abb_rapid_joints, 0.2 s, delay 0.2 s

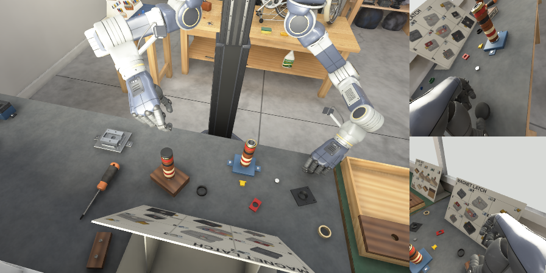R joints 59 80 -63 91 91 -71 31, 544 -200 283, -7 51 -86, 99 13 0, 26, tips 16 19 107, 16 75 108, 6 43 74, -10 41 66, -21 39 59. L joints 70 53 -78 84 79 -71 -50, 489 280 26, -1 0 -100, -58 82 0, 26, tips 16 -19 106, 16 -75 108, 6 -44 74, -10 -40 66, -22 -39 59. Torso joints 604. Base. Camera 953 -118 703, -65 1 -76, -4 100 5
T_ROB_R: MoveAbsJ [59.2,80.4,-63.0,91.1,90.9,-71.1,31.1], vmax, fine, tool0;
T_ROB_R: g_MoveTo 25.8;
T_ROB_R: Set_thumb [16.2,18.5,106.9];
T_ROB_R: Set_index [16.3,75.3,108.0];
T_ROB_R: Set_middle [6.2,43.5,73.8];
T_ROB_R: Set_ring [-10.0,40.6,65.5];
T_ROB_R: Set_little [-21.1,38.7,59.2];
T_ROB_L: MoveAbsJ [70.2,52.9,-78.1,84.4,79.3,-71.0,-49.6], vmax, fine, tool0;
T_ROB_L: g_MoveTo 25.8;
T_ROB_L: Set_thumb [15.9,-18.6,106.3];
T_ROB_L: Set_index [16.2,-75.2,107.7];
T_ROB_L: Set_middle [6.3,-43.5,74.1];
T_ROB_L: Set_ring [-9.9,-40.4,65.7];
T_ROB_L: Set_little [-21.7,-38.8,59.1];
Set_torso [604.3];
Set_base [0.0,0.0,0.0];

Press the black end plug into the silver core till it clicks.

T_ROB_R: g_MoveTo 25.9;
T_ROB_R: Set_thumb [16.7,18.9,107.0];
T_ROB_R: Set_middle [6.2,43.5,73.9];
T_ROB_R: Set_ring [-10.0,40.6,65.7];
T_ROB_R: Set_little [-21.1,38.8,58.8];
T_ROB_L: MoveAbsJ [70.2,51.3,-78.9,83.1,78.2,-69.8,-51.3], vmax, fine, tool0;
T_ROB_L: g_MoveTo 18.0;
T_ROB_L: Set_thumb [16.9,-23.6,106.3];
T_ROB_L: Set_index [17.2,-70.2,107.7];
T_ROB_L: Set_middle [6.3,-43.7,73.7];
T_ROB_L: Set_ring [-9.9,-40.5,65.7];
T_ROB_L: Set_little [-21.4,-38.9,59.0];
